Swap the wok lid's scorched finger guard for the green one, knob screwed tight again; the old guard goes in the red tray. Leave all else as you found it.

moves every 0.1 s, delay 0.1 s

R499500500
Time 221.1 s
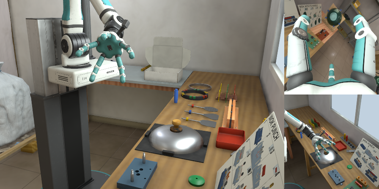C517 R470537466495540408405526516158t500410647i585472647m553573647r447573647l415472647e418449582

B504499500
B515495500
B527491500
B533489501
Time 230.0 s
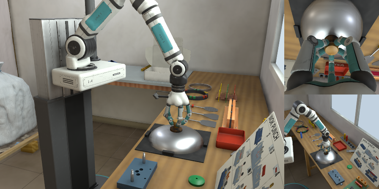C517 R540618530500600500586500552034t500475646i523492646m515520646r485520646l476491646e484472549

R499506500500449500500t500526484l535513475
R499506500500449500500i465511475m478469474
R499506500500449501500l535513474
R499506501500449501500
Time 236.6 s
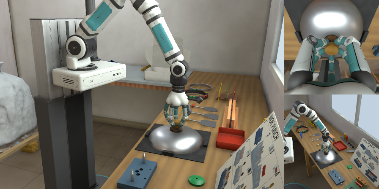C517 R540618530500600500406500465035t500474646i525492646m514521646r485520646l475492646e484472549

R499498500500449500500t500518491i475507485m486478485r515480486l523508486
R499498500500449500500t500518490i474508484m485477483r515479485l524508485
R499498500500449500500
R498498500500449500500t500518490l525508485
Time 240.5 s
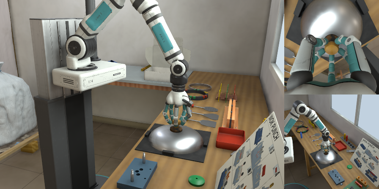C517 R540617530500600500416500554040t500471646i527491647m516522646r484522646l473492646e484472550

R499498499500543500500i509497499m505507500r495506500
R499499500500550500500i506498501r496505501
R498499500500551500500
R499499500500551500500
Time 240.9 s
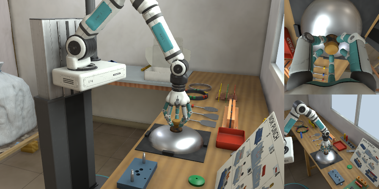C517 R540617530500600500465500594055t500464646i535488646m521529646r480528646l466489646e483472550

R499499500500551499500i500501500
R499500500500551500500
R498499500500551500500
R499499500500551500500
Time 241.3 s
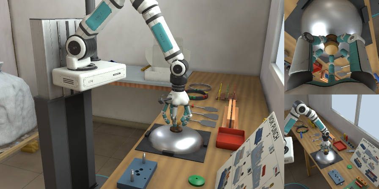C517 R540617530500600500541500591056t500464646i535489647m521529646r479529647l466489646e483472549

R499499500500551500500
R498499499500551500500
R498499499500551500500
R499499500500551500500
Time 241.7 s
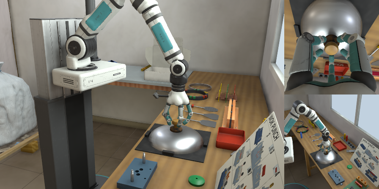C517 R540617530500600500594500535056t500464646i535489647m521529646r479529647l466489646e483472549

R499499500500551500500
R499499500500550500500
R499499500500550500500
R499499500500551500500
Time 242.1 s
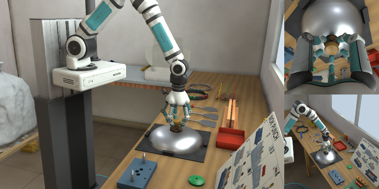C517 R540617530500600500591500459056t500464646i535489647m521529646r479529647l466489646e483472550

R499499500500551500500
R499499500500551500500
R499499499500551499500
R498499499500551499500
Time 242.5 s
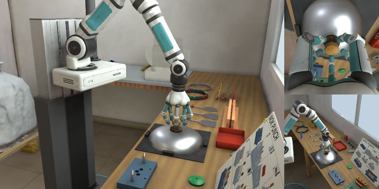C517 R541617530500600500536500407056t500464646i535489647m521529646r479529647l466489646e484472550

R498499500500551500500
R499499500500551500500
R499499500500551500500
R499499500500551500500
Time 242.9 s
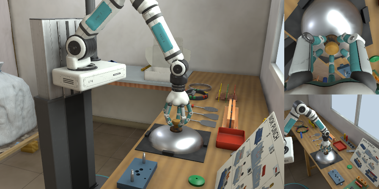C517 R540617530500600500459500409056t500464646i535489647m521529646r479529647l466489646e483472549

R499499500500551500500
R499499500500551500500
R498499500500550500500
R498499500499550500500
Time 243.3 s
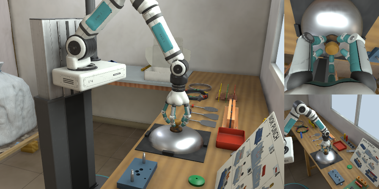C517 R541617530500600500407500464056t500464646i535489647m521529646r479529647l466489646e484472549

R499499499499546500500
R499499500500527500500
R499499500500509500500
hold
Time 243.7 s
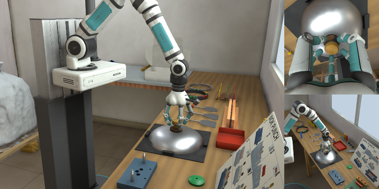C517 R540617530500600500401500516056t500464646i535489647m521529646r479529647l466489646e484472550

hold
R499499500500499499500t500501500i497500500m499499500r501498500l501500500
R499500500t500505500i494501500m497496500r503496500l505501500
R498500499500498500500t500508500i491503500m495493500r505493500l508502500
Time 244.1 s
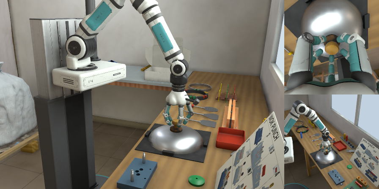C517 R541617530500600500401500516055t500464646i534489647m521529646r479528647l466489646e483472550

R498500499t500510500i495502500m494491500r503496500l510503500
R499500500500497500500t500504500i495502500m498496500r503496500l504501500
R499499500500495500500t500504500i496501500m497496500r503496500l504502500
R498499500500490500500t500504498i492503497m496495497r505494497l506502497
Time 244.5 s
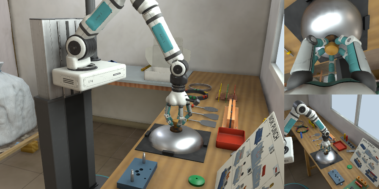C517 R541617530500600500401500512040t500472646i527491647m516523647r483523647l474491647e484472549

R498499500500482500500t500512494i482506490m489485491r511486491l517506491
R499499500500468500500t500516491i477507486m487481487r514482487l522507487
R499499500501456500500t500514492i479506488m488483489r512484489l519507489
R499498500501450500500t500516492i477507487m487481488r513481488l522508488
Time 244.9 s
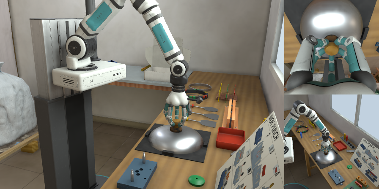C517 R540618530500600500403500474035t500474645i525492646m515521645r485521646l476492645e484472549

R499498500500449500500t500520489i472508482m484477483r516477483l527509483
R499498500500449500500t500524486i466510477m480472477r520472477l533511477
R499498500500449500500
R499498500500449499500i467510477m481472478l532511478
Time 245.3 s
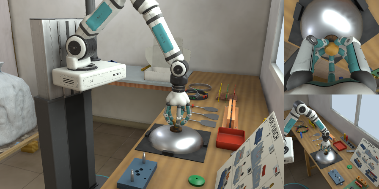C517 R540618530499600500449500414035t500475645i524493645m514521645r485520645l476492645e484472549

R499498500501449499500
R499498500500450500500
R499498500500450500500
R499498500500449500500
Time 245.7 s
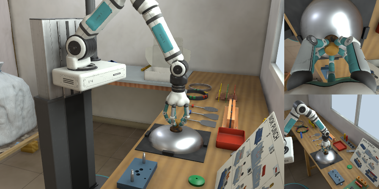C517 R541618530500600500524500403035t500475645i524493645m514521645r485520645l476492645e484472550

R498498499500449500500
R498498499500449500500
R499498500500449500500
R499498500500449500500
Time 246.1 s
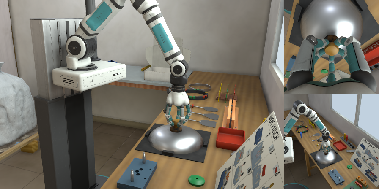C517 R540618530500600500586500448034t500475645i524493645m514520645r485520645l476492645e484472550

R499498500500449500500
R499498500500449500500
R499498500500449500500
R499498500500449500500
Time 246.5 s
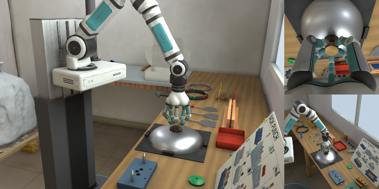C517 R540618530500600500597500524034t500475645i524493645m514520645r485520645l476492645e484472550

R499498499500449500500
R499498499500449500500
R499498500500450500500
R499498500500450500500i467509477l532512477
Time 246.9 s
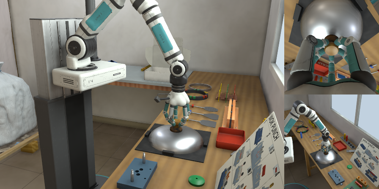C517 R540618530500600500552500585034t500475645i524493645m514520645r485520645l476492645e484472549

R499498500500449500500
R499498500500449500500
R499498500500449500500
R499498500500449500500
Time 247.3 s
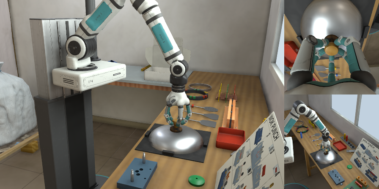C517 R540618530500600500477500597034t500475645i524492645m515520645r485520645l476492645e484472549

R498498500500449500500
R498498500500449500500
R499498500500463500500
R499498500500484500500
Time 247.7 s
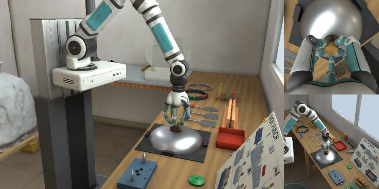C517 R540618530500600500417500556034t500475645i524492645m515520645r485520645l476492645e484472549

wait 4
Rt500524486r519471477
hold
hold
R499497500t500518491i475506486m486479486r514479486l524508486
Rt500505498i492502497m495493497r504493497l508503497
R499496500t500499500i500500501m500500501r500500501l500500501
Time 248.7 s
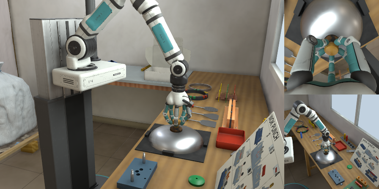C517 R540617530500600500413500550035t500474645i524492646m515520645r485521645l476492645e484472549

R499496500500501500500i500500499m500501500r500501500l499500500
R499497500500504500500t500500499i500500499m500500499r500500499
R499497500500509500500t500500499i500500499m500500499r500500499l500500499
R498497500500525499500t500497499i502499499m501502499r498502499l498499499
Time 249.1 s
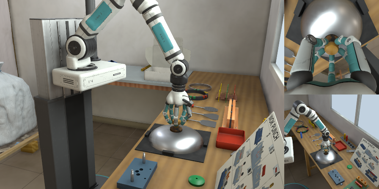C517 R541617530500600500415499552039t500472646i526491646m516522646r484523646l474491646e484472550

R498498500500542499500t500492501i507498500m504506500r495506500l493498500
R498499500500550500500t500492501i509497499m505507500r495506500
R499500500500551501500t500495501i507498500m504505501r496505501l494498501
R499500500500551500500i503499501
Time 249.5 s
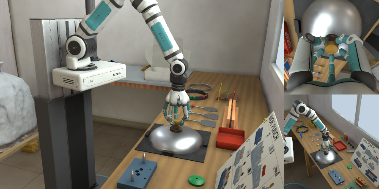C517 R540616530500600500455500589051t500466646i531490646m519527646r481527646l469490646e483471550

R499499500500551500500
R498498499500551500500
R498499499500551500500
R499499500500551500500
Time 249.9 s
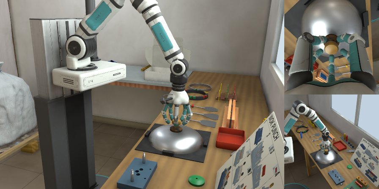C517 R540616530500600500531500595056t500464646i535489647m521529646r479529646l466489646e483472550

R499499500500550500500
R499499500500550500500
R499499500500551500500
R499499500500551500500
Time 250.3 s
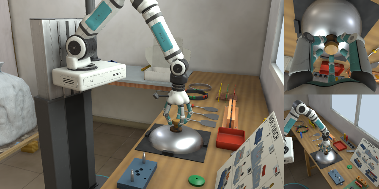C517 R540616530500600500589500546056t500464646i535489647m521529646r479529646l466489646e483472550

R499499500500551500500
R499499500500551500500
R499499499500551500500
R498499499500551500500
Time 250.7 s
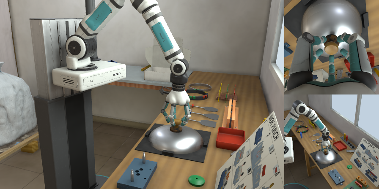C517 R541616530500600500595500470056t500464646i535489647m521529646r479529646l466489646e483472550

R498499500500551499500
R499499500500551499500
R499499500500551500500
R499499500500551500500
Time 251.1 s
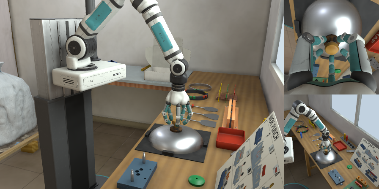C517 R540616530500600500546500411056t500464646i535489647m521529646r479529646l466489646e483472550

R499499500500551500500
R498499500500550500500
R498499499500550500500
R499499499500551500500
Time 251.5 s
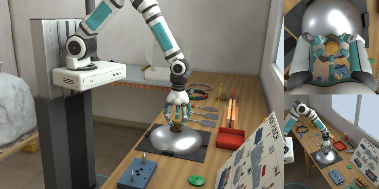C517 R540616530500600500471500404056t500464646i535489647m521529646r479529646l466489646e483472550

R499499500500551500500
R499499500500551500500
R499499500499551500500
R499499500499551500500
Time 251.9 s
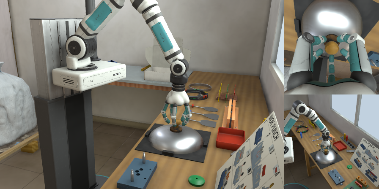C517 R540616530500600500412500453056t500464646i535489647m521529646r479529646l466489646e483472550

R499499500500547499500
R499499500500529499500
R498499500500510500500
hold
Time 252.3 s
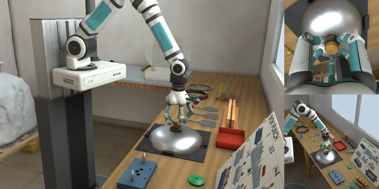C517 R541616530500600500401500515056t500464646i535489647m521529646r479529646l466489646e483472550

hold
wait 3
R499500499
hold
hold
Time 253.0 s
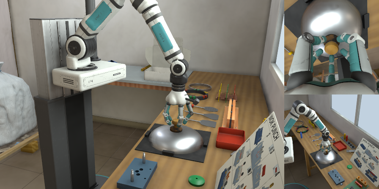C517 R540617530500600500401500516056t500464646i535489647m521529646r479529646l466489646e483472550

hold
Rt500502500i496501499m498498500r502497500l503501500
R499500500500499500500t500506500i493502499m496495500r504495500l506502500
Rt500509500i490503500m494492500r506492500l509503500
R499500500500498500500t500510500i490503500m494492500r506492500l509503500
R498500500500497500500t500507498i490504496m493491496r507490496l511503496
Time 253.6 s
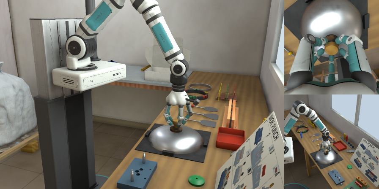C517 R540617530500600500401500515042t500471646i528491647m517524647r483524647l472491646e484472550

R498499500500495500500t500517492i475508486m485479486r515478486l525508486
R498499500500490500500t500527483i464512473m478469473r523468472l536512473
R499499500500482500500t500527483i464512473l536513473
R499498500500468500500t500527483i464512473m478470474r523469472l536513473
